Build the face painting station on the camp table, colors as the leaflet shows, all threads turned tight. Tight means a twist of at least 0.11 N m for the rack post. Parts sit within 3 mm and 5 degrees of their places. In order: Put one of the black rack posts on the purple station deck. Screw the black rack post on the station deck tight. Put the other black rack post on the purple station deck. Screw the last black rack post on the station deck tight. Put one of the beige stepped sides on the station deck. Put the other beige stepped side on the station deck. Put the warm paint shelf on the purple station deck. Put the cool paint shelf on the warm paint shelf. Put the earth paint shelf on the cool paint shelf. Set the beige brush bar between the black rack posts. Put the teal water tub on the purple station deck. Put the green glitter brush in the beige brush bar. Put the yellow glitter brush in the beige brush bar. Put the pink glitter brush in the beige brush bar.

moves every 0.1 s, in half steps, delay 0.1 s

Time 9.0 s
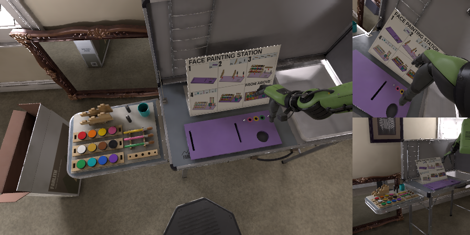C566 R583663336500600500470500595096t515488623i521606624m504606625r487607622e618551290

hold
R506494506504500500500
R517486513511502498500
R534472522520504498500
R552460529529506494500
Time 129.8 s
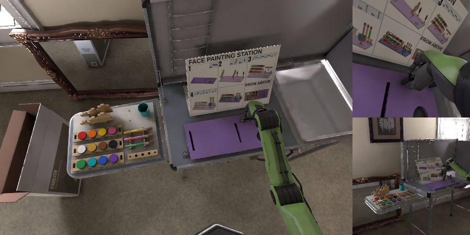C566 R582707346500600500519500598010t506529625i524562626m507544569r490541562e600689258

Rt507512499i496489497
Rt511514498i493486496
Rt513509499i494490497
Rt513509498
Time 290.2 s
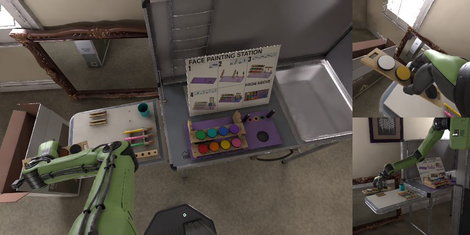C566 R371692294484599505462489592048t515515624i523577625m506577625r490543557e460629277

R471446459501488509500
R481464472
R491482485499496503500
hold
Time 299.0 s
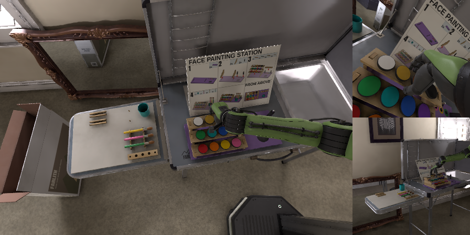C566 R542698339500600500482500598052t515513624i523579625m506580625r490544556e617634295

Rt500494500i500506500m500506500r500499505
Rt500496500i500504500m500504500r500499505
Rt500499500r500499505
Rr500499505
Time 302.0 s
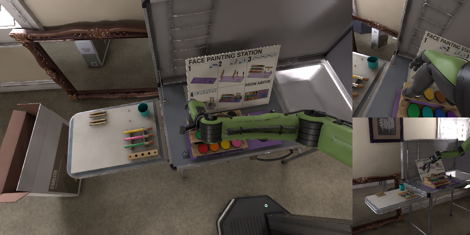C566 R505678330476597510498490599064t515507624i523586625m506586625r490540566e597628300

B559503551
B552502543
B541501535
B527501523
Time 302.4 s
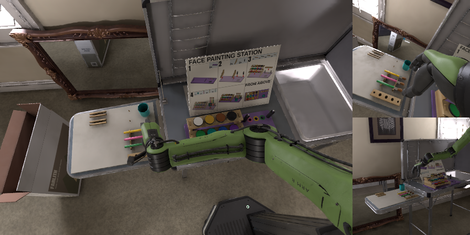C566 R465678307475597506484490598064t515507624i523586625m506586625r490540566e559628290

R508496502 B512500511
R511496503
hold
hold
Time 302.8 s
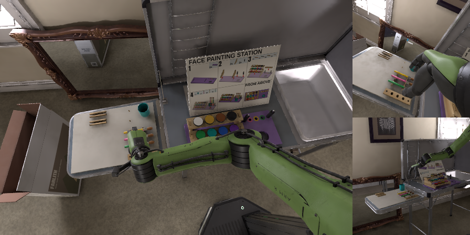C566 R458678302475597506481489598064t515507624i523586625m506586625r490540566e548628286

hold
hold
R499504498
R503510501e500512500
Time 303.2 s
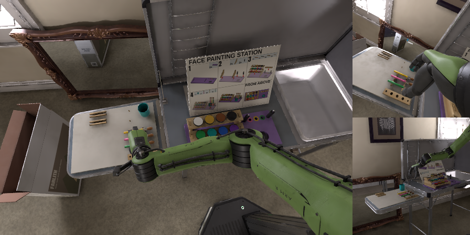C566 R458678302475597506481489598064t515507624i523586625m506586625r490540566e549628286

R503524501e500526500
R500538500e500540500
R497550499e499546498
R499558498e500550496
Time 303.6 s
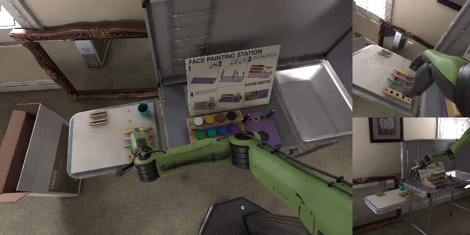C566 R458684302475597505481490598064t515507624i523586625m506586625r490540566e549633286

R501556497e501550497
R502548499e500548500
R500548500e500546500
R498550501e499548498
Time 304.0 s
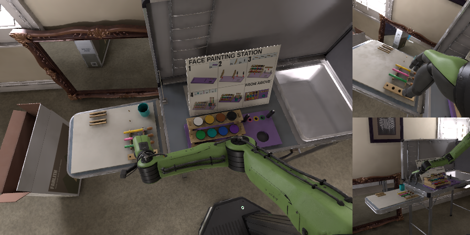C566 R458695302475597505481490598064t515507624i523586625m506586625r490540566e549643286

R499548498e499548498
R499546498e500546500
R500544500e500546500
R500548500e500546500
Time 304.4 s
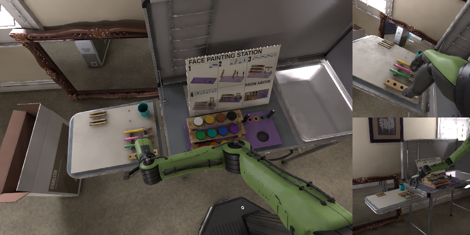C566 R458705302475597505481490598064t515507624i523586625m506586625r490540566e549653286

R499548498e500548500
R501546497e500546500
R500536500e499544503
R500522500e499530503
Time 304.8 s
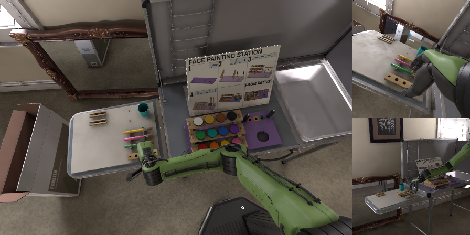C566 R458715302475597505481490598064t515507624i523586625m506586625r490540566e549663286

hold
hold
R500500500t500501500i500499500m500499500
R498504504500502496500t500510500i500490500m500491500
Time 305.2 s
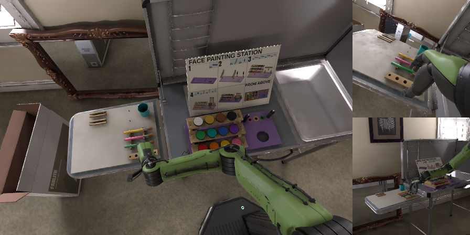C566 R458717302474597506481489598064t515507624i523586625m506586625r490540566e549667286

R495504508501502490500t500503500i500498500m500499500
R491506512501502483500t501510500i500495500m500496500r500500498
R490506515500504477500t500504500i500495500m500495500r500499500
R491506512498504473500i500495500m500495500r500500501
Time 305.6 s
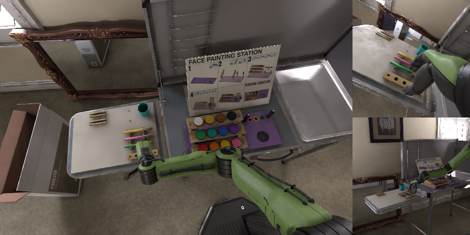C566 R457718304483598506482491598051t515515624i523581625m506582625r490540565e545667284

R492504507498502473500t500503500i500495500m500495500r500500501
R495504503497500479500t500504500i500498500m500498500
R497502499496500486500t501513498i500494499m500494499r500500497
Rt500502500i500498500m500498500r500500499
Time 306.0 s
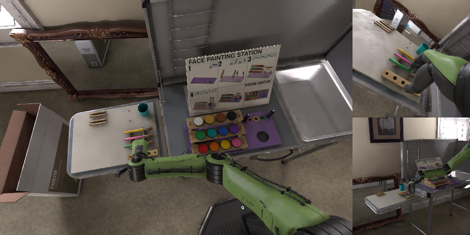C566 R456719305500600504482496598041t515520624i523575625m506576625r490540566e536666279

Rt500497500i501500500r500500501
R503498501500500500500
Rr500500501
R500502500i500501500
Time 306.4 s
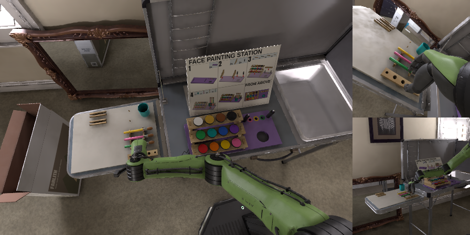C566 R456719305502600504482496598039t515520624i524574625m506574625r490540566e535666278

R498512501
R498522501498500501500
R501534502497500502500
R501540502497500502500
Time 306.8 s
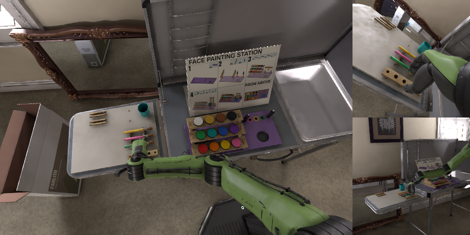C566 R456722305501600503482498598040t515519624i524574625m506574625r490540566e535667277

R500538500497500502500
R500530500497500502500
R500520500
R500512500
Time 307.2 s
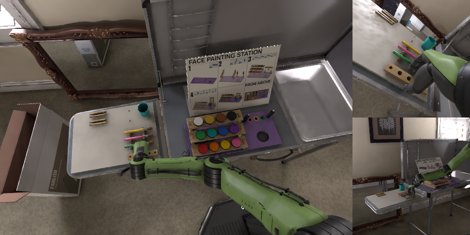C566 R456729305500600500482500598040t515519624i524574625m506574625r490540566e534668275

R500506500
R502504499500500500500
Rm501501500
R500504500
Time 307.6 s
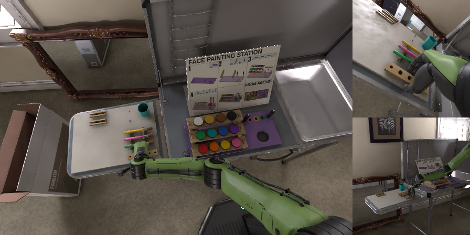C566 R456730305499600500482500598040t515519624i524574625m506574625r490540566e534668275

Rt500504500i500496500m500497500
Rm500496500
Rt500504500i500496500
Rt500504500i500496500m500496500
Ri500496500m500496500
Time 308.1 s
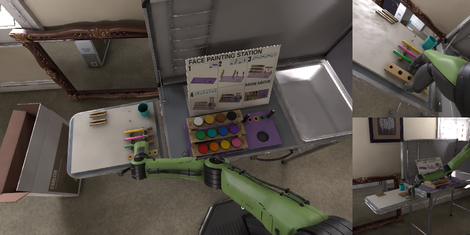C566 R456730305500600500482500598033t515523624i524571625m507570625r490540566e535668275

Rt500503500i500496500m500496500
Rt500503500i500496500m500496500
Rt500501500i500496500m500496500
Rt500502500i499499500m499500500
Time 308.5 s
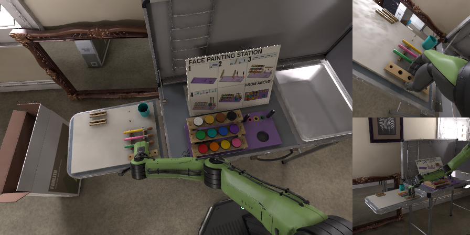C566 R456730305500600500482500598026t515525624i524566625m507566625r490540566e534668275

Rt501510498i499497499m499497499r500500498
Rt501517495i499494498m499494497r500500497
Rt501518495i499492498m500492497r500500497
Rt501518495i499490497m500491497r500500497
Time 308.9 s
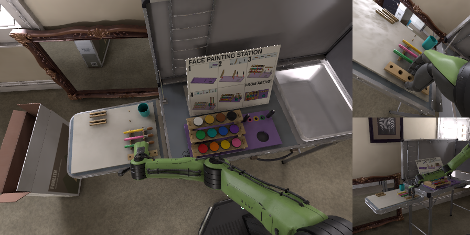C566 R456730305500600500482500598024t515527624i524566625m506566625r490540565e534668275

R500494500r500500497
R500486500502500499500r500500497
R500470500503500498500r500500497
R498456501505500497500
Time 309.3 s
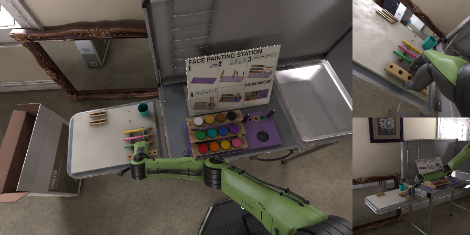C566 R456729305500600500482500598023t515527624i524565625m506565625r490540561e534668275

R498452501505500497500r500501497
R499460498503500498500
R501478497
R500492500r500501499
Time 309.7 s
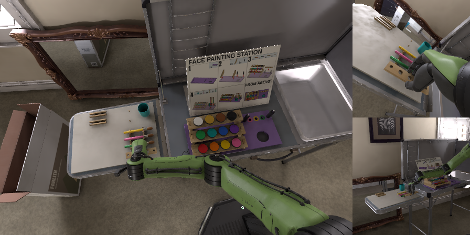C566 R456720305502600503482497598023t515527624i524565625m506565625r490541557e534666277

hold
R500498500500500500500
Rr500502499
hold
R500500500
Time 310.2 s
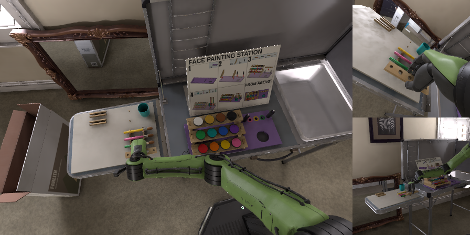C566 R456719305502600504482497598023t515527624i524565625m506565625r490543556e534666278

hold
R494496494500498500500
R488488484499492503500
R477476469500484507500
R467464452501474509500
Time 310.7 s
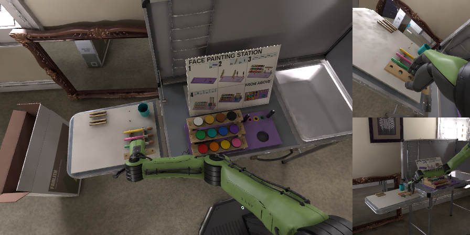C566 R454718303501600504479497598023t515527624i524565625m506565625r490544556e534666277

R460454440500468512500
R458450434501466513500
R462446432501466513500
R465444430501468513500
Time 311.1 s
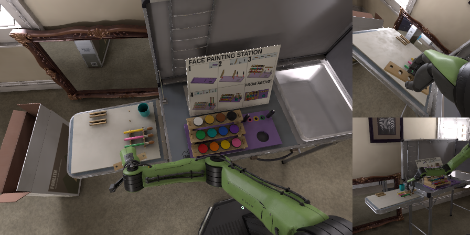C566 R446708291492600503458493590023t515527624i524565625m506565625r490544556e535667277

R470442430502468515500
R474440429505466516500
R480438431505466516500
R483438433505468516500
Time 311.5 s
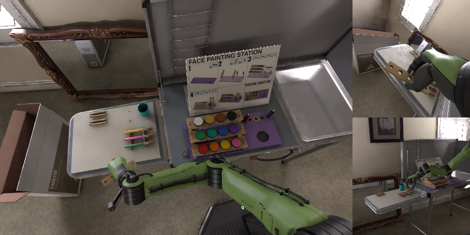C566 R440696277481598503439486578023t515527624i524565625m506565625r490544556e535668275

R487446440504474514500
R492460456503480510500
R495476473501488506500
hold
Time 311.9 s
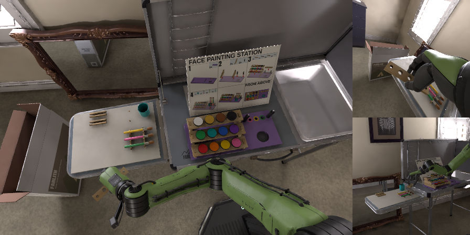C566 R437686267472596502428478566023t515527624i524565625m506565625r490544556e536669274

hold
hold
R502500499
B499500499
B494500494
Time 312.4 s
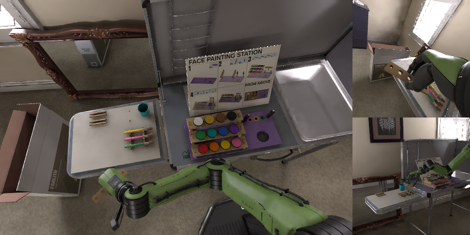C566 R437685266471596501427477565023t515527624i524565625m506565625r490544556e536669274

B485500483
B473501470
R507496503 B462502456
R508496505 B452502446
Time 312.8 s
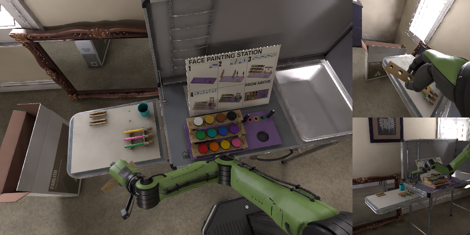C566 R448686277472596503431477569023t515527624i524565625m506565625r490544556e544669278

B444503438
R503498501500500500500 B437504431
B433505426
B430505424
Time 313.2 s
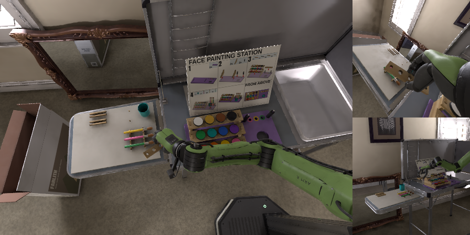C566 R489685308473596508445477580023t515527624i524565625m506565625r490544556e581669291

B429505423
B430505424
B434505428
B440504435
